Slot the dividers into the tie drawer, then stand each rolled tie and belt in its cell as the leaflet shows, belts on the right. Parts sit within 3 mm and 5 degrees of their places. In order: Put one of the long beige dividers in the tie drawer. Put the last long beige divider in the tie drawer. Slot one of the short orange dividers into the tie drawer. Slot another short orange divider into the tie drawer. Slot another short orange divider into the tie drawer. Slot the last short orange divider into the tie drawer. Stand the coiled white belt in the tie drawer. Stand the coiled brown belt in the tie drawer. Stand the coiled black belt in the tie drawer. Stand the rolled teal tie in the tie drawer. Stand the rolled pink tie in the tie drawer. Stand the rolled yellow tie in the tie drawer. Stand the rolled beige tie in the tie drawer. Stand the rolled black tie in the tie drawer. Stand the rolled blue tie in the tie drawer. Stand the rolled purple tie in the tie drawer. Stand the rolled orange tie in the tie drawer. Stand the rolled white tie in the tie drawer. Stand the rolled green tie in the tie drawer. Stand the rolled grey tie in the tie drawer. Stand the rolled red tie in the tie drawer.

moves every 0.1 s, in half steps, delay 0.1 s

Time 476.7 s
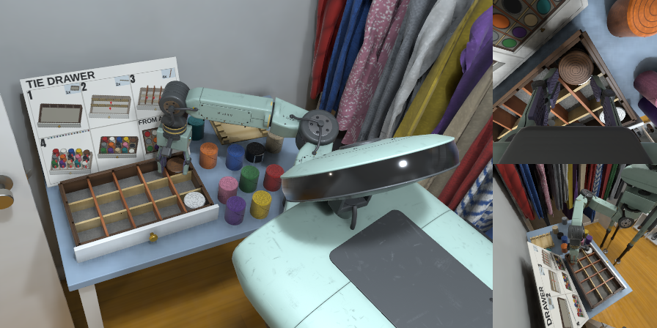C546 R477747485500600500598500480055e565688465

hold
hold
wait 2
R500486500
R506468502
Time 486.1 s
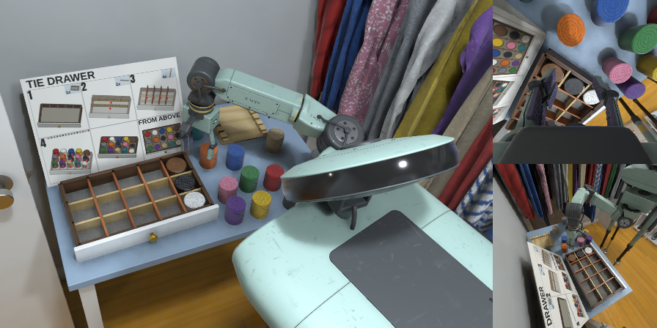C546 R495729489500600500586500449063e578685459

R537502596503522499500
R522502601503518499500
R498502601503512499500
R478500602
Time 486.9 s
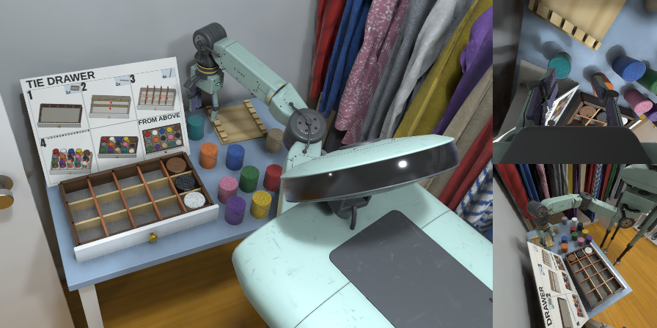C546 R495729531500600499576499435063e558689467

R482526536
R490540518
R495540507
R497532501502500501500
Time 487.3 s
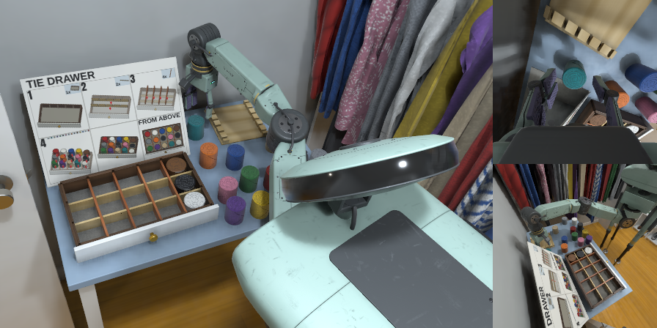C546 R492736537500600500576500435063e548692469

R500518500
hold
hold
hold
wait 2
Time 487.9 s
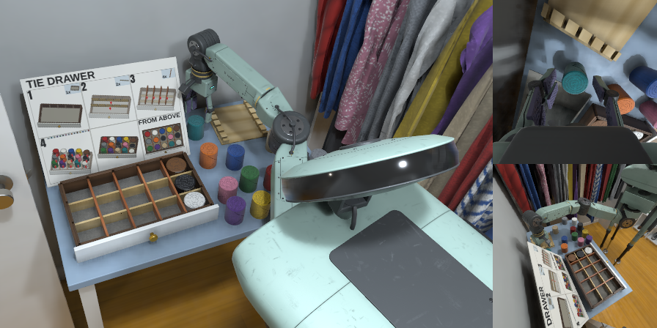C546 R492739537500600500576500435063e549694469

R498510499
R498522499
R498528499
R500526500
R500514500
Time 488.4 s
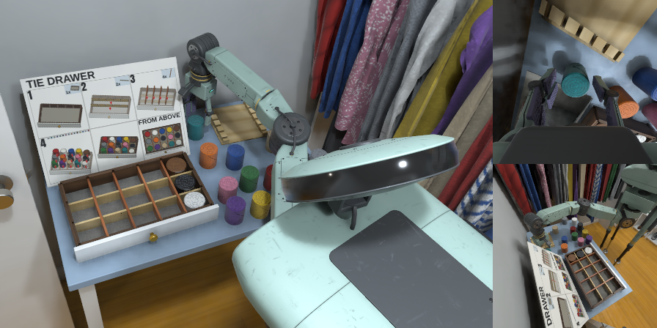C546 R491743537500600500576500435063e550696470

R500504500
hold
R500500500500500500482
hold
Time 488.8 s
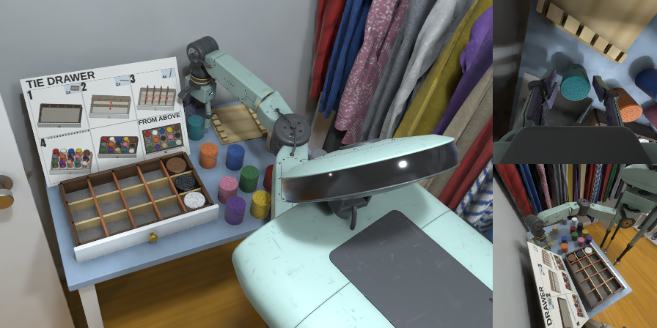C546 R491744537500600500576500435063e550697470

hold
hold
hold
hold
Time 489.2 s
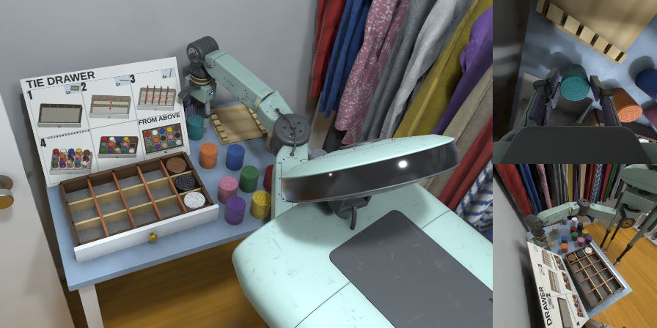C546 R491744537500600500576500435052e550697470

R500500500500500500492
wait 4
R500484500
R500466500
R500434500
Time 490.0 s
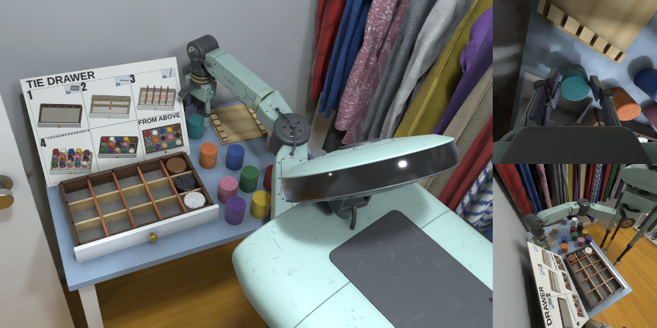C546 R491742537500600500576500435052e550696470

R502412494
R511412470
R525430441
R538460418
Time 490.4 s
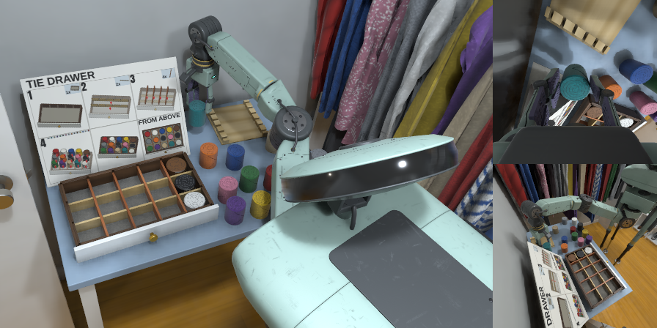C546 R493726533500600501576501435052e549689468

R543484401
R538498392
R523500390
R500500389
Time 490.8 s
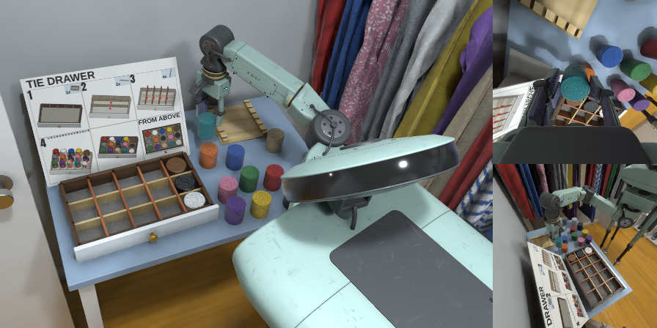C546 R501722512500600502576501435052e570684462

R481500387e534482478
R464502393e511480485
R456502396
R452502394
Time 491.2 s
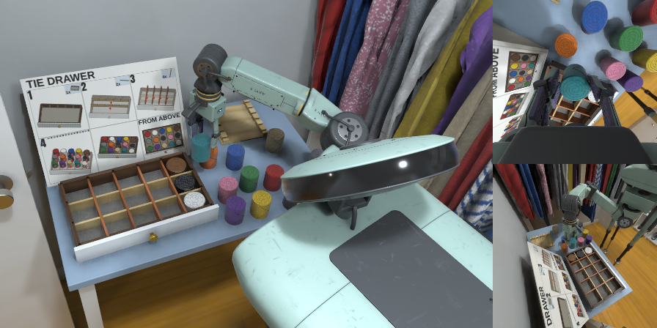C546 R496722489500600501576501435052e578680457

R451500396
R450502393e473508517
R453506397e467512521
R458518410
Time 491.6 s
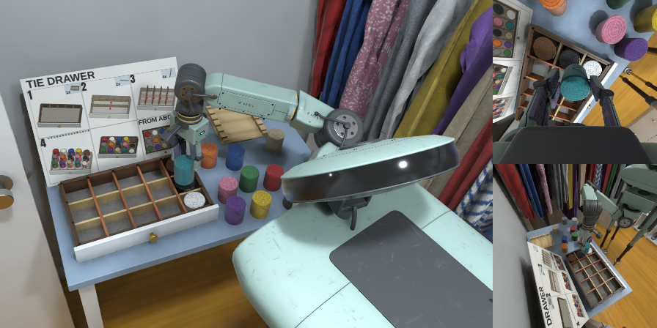C546 R486722466500600501576501435052e575678457

R466526427
R478532456
R489532480e491526516
R496520494e496528514
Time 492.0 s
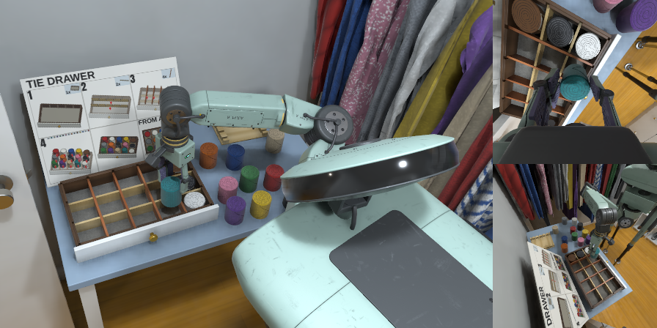C546 R480728454500600501576500435052e569678460

hold
hold
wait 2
R500500500
R500508500
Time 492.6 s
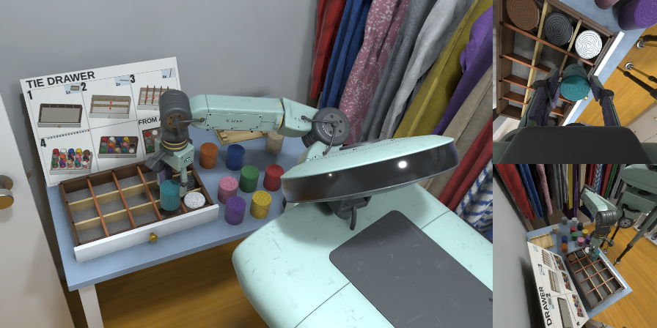C546 R479729453500600500576500435052e568682461

R500522500
R500538500
R502556501
R500556500
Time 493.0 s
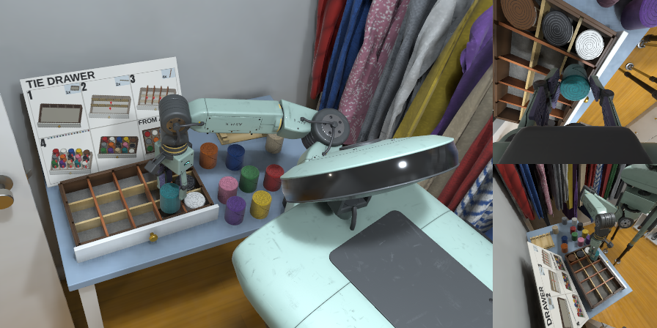C546 R479734453500600500576500435052e569683462

R500538500
R500520500
hold
hold
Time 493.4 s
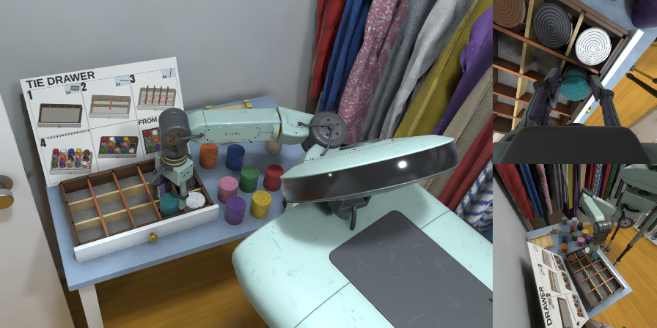C546 R479743453500600500576500435052e569687463

hold
R500500500500500500515
R500500500500500500505
hold
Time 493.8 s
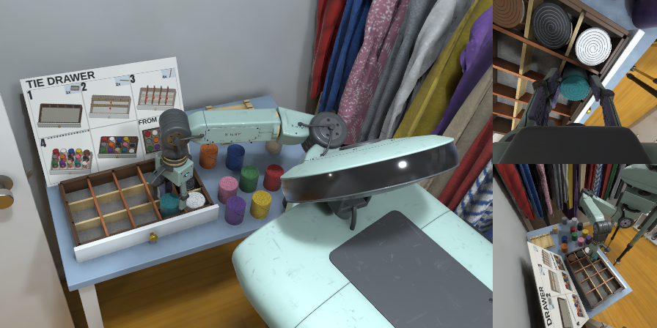C546 R479743453500600500576500435056e569687463

hold
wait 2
R500488500
R500470500
R504446502
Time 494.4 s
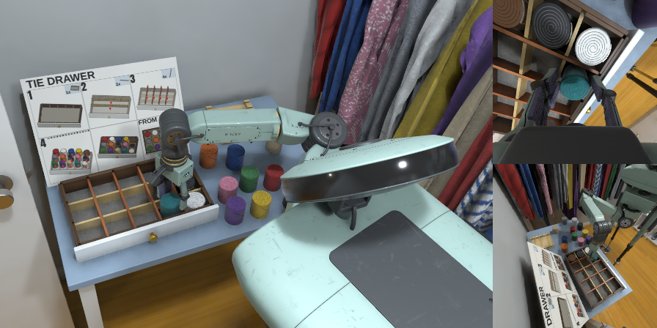C546 R479742453500600500576500435057e569687463

R511430505500498500505
R543446521500494500500
R576474537500488500500
R592492544498486499500
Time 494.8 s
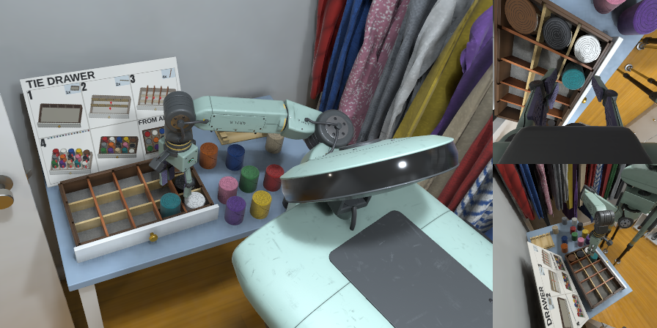C546 R483730455500600501578501437062e573683461

R594498545498484499500
R592502544501484498500e581514459
R590504543501486498500e574496449
R576506537501488498500e559502458
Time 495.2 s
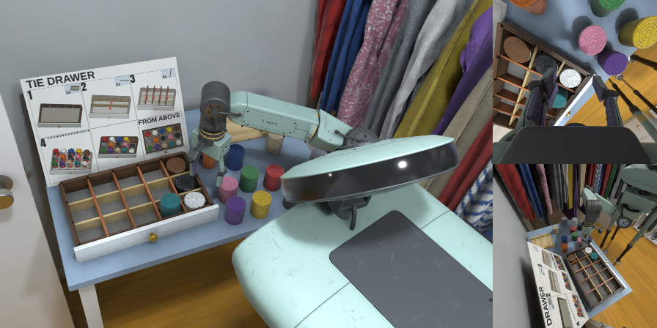C546 R503729465499600500584501446062e591689454

R556512526500490500500
R532528516
R514540508501498498500
R503538503
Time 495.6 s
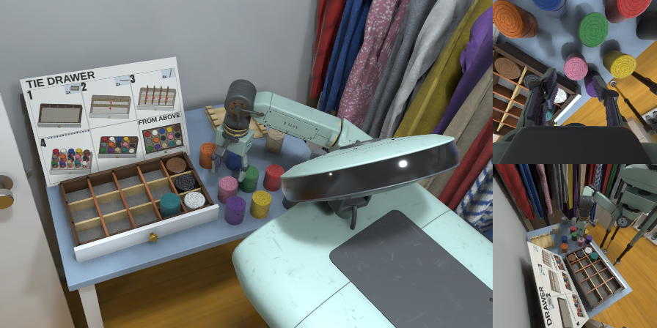C546 R516732471499600500588501452062e601693447

R500530500
R501518498
hold
hold
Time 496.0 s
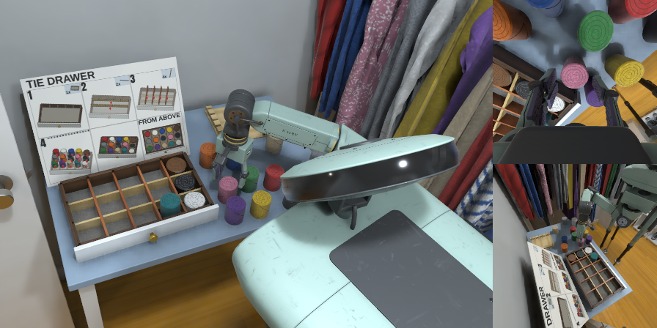C546 R516739471500600500588500452062e602696448

hold
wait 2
R499510502
R499522502
R499526502
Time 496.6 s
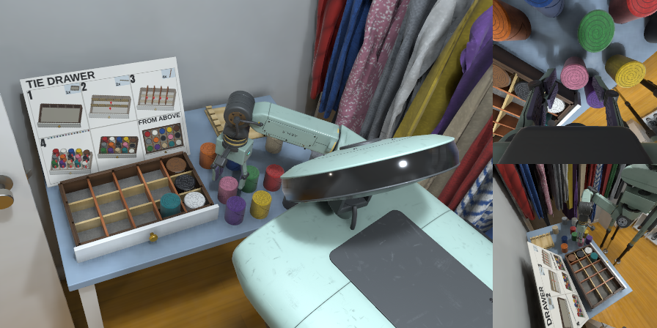C546 R516740471500600500588500452062e602696448

R500524500
R500516500
hold
hold
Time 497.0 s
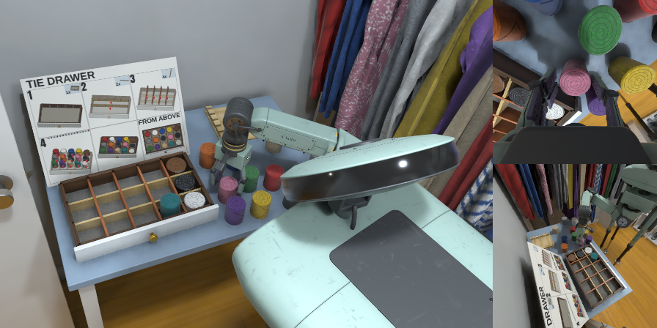C546 R516745471500600500588500452062e602698448

R500498500500500500482
hold
hold
hold
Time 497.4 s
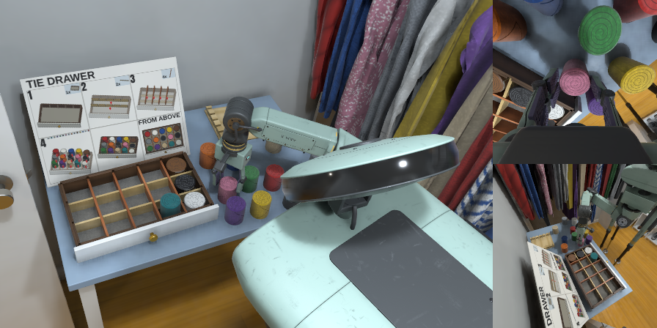C546 R516744471500600500588500452053e602698448

hold
hold
hold
hold
R500486500
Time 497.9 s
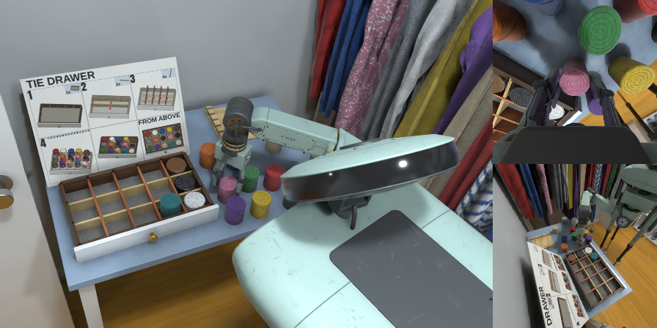C546 R516744471500600500588500452052e602698448

R500466500
R500434500
R494410499
R465412496
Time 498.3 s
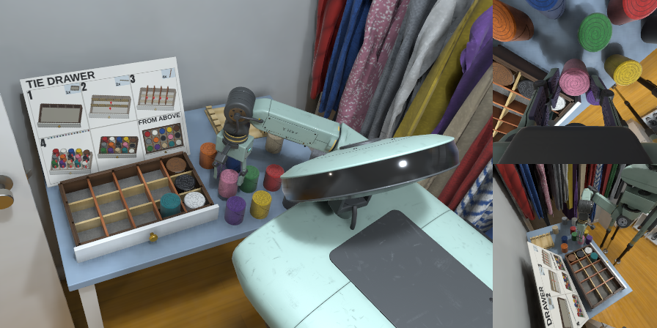C546 R516734471500600501588501452052e602695448

R433432493
R405462492
R391486490
R387498488e404470537
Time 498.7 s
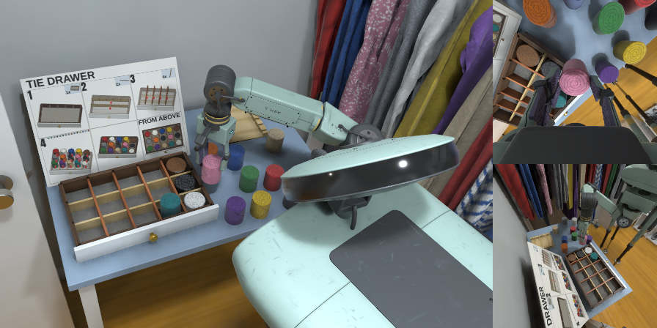C546 R500722470501600500588499452052e589684453

R389502489e404474530
R392504488
R404510491
R435518494
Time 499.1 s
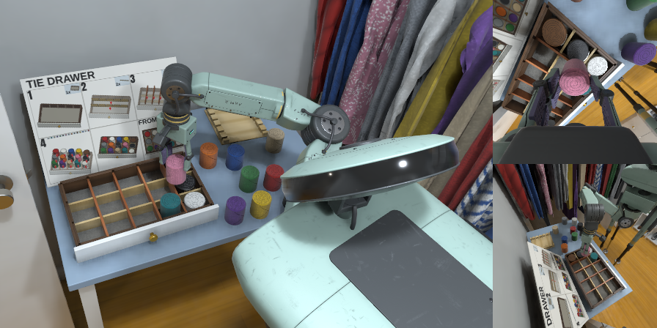C546 R477722467501600500588499452052e567679460

R466520498
R487514499
hold
hold
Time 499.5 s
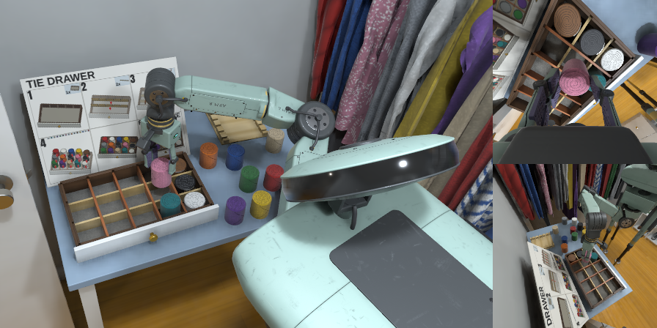C546 R470726467500600500588500452052e559679463

hold
R499510502
R499524502
R500542500
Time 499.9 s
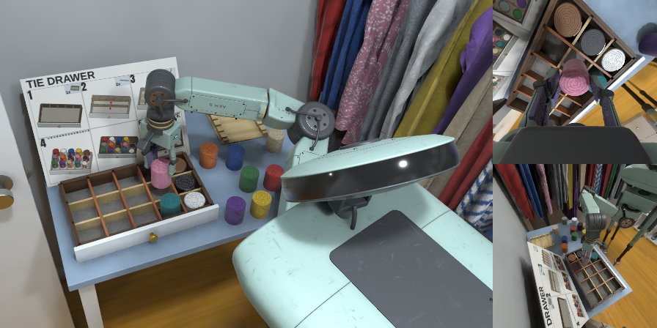C546 R470727467500600500588500452052e559680463

R500554500
R500560500
R500552500
R500538500
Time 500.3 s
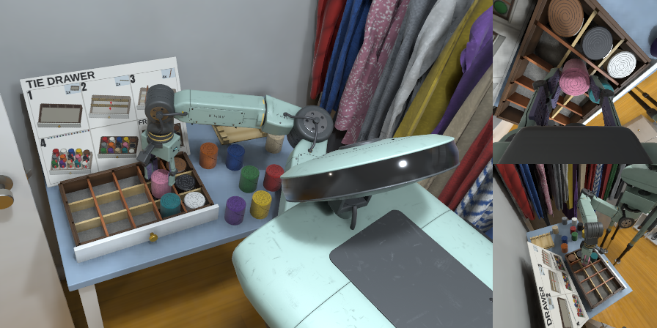C546 R470739467500600500588500452052e560685465

R500522500
hold
hold
hold
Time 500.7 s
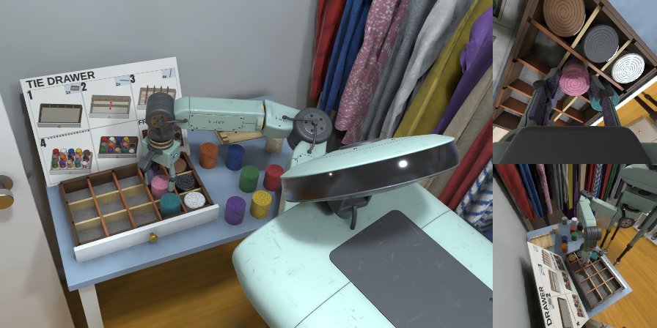C546 R470743467500600500588500452052e560687466

R500500500500500500514
R500500500500500500505
hold
hold
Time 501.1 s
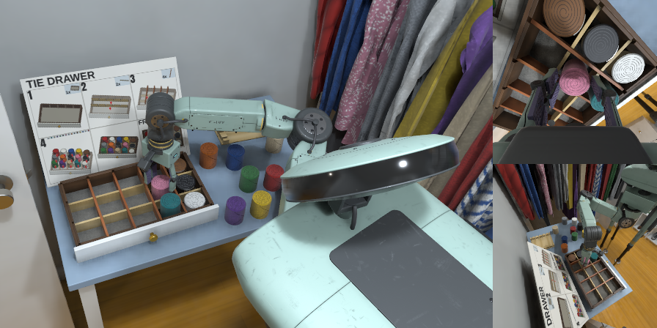C546 R470743467500600500588500452057e560687466

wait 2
R500486500
R502468501
R509444500
R520430498500500500505
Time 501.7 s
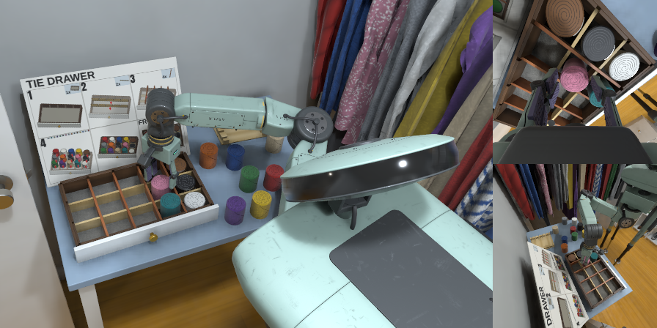C546 R470738467500600500588500452057e560686465

R557448494
R592476490
R610494489498500499500
R609500490
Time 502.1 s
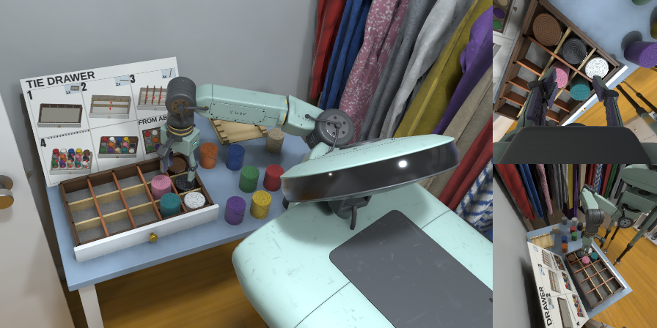C546 R487729465499600501588501452062e576683459

R611502489
R611502489
R611502489e595524441
R610502489e591520430
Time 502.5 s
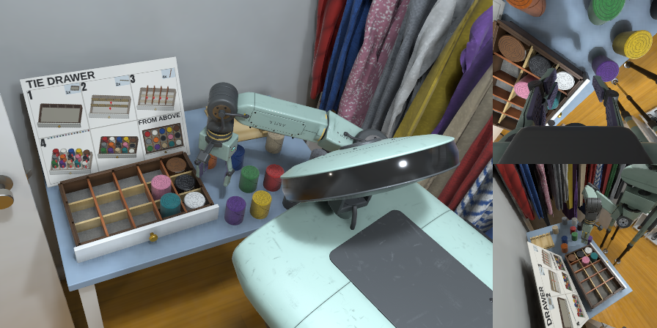C546 R508729463499600501588501452062e593687451

R611502489e591502411
R607502490e580504410
R589506491e563506420
R570512493e547494427
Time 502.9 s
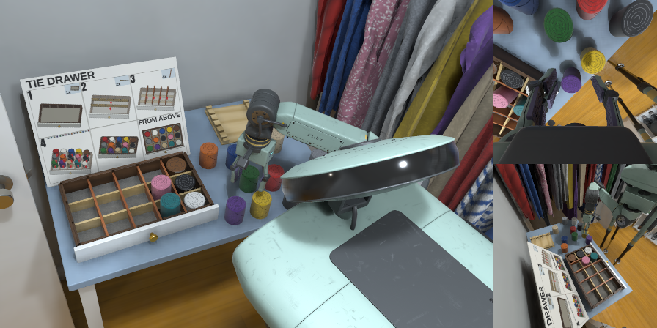C546 R531729461499600500588501452062e612689434

R545526496e531496448
R523538497e517510477
R509540500
R503534499
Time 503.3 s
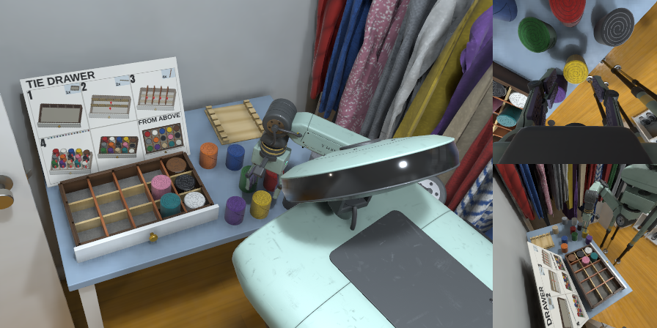C546 R539736460500600500588500452062e620690423

R500518500
hold
hold
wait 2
R500512500
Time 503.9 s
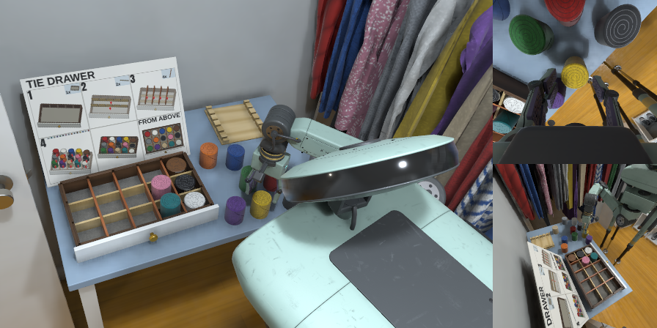C546 R539739460500600500588500452062e620693423

R500522500
R500526500
R500524500
R500516500
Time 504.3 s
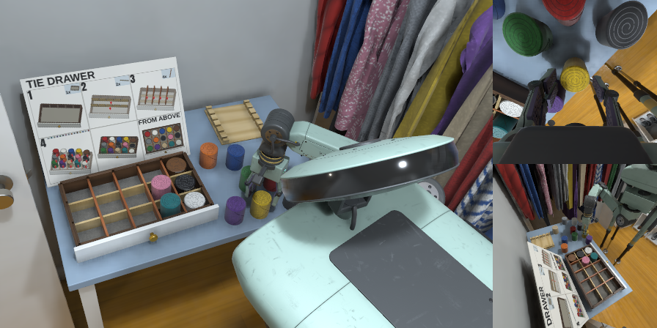C546 R539743460500600500588500452062e621694423

hold
hold
R498498499500498500482
hold
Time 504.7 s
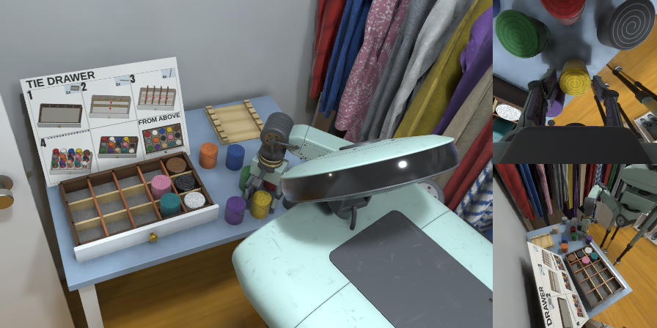C546 R539745460500600500588500452062e621696423

R500500500
hold
hold
hold
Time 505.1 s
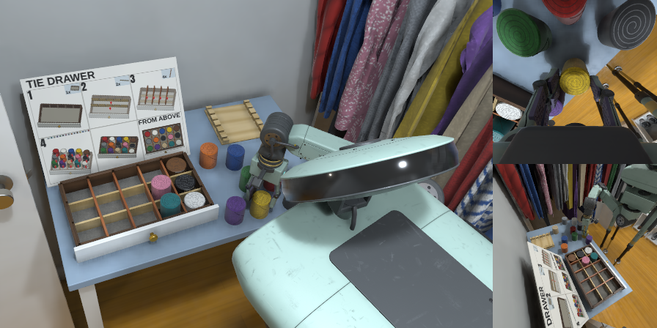C546 R539744460500600500588500453052e621695423

hold
hold
R500486500
R500468500
R499438502
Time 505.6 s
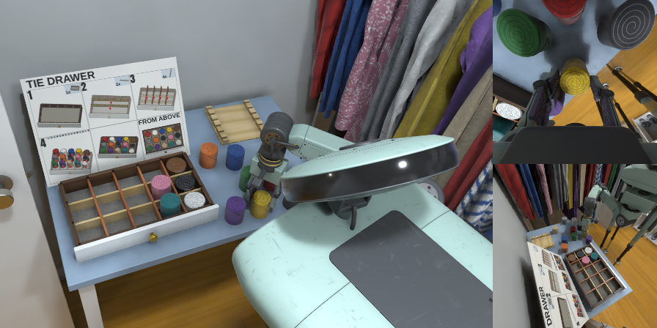C546 R539743460500600500588500453052e621695423

R495416502
R470412509e470444520
R443430517e449440541
R415456524e433450565
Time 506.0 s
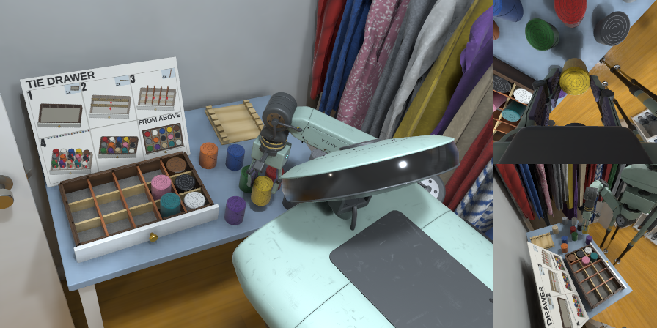C546 R537728461500600500588500453052e617687425

R400484529e424488589
R391496531e416498594
R392502532e413488576
R391500531
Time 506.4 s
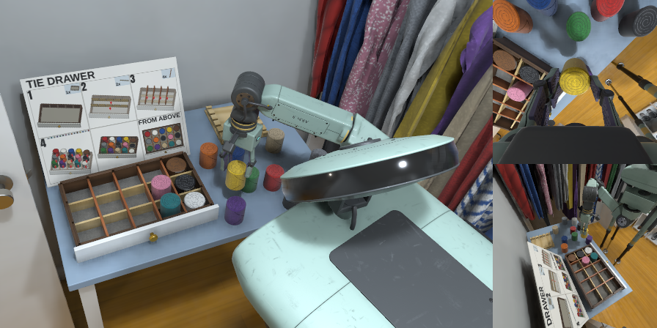C546 R517722466501600499588499453052e601681442

R393500530
R392502532e406502557
R392502532e403520558
R394502533e401516547
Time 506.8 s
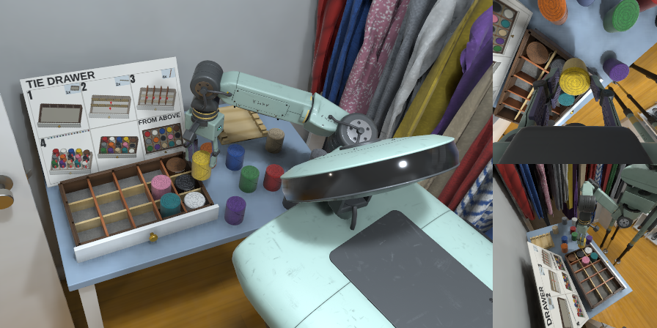C546 R493722473501600499588499453052e580678455

R395502531
R403506528
R415512524
R440518518501502503500
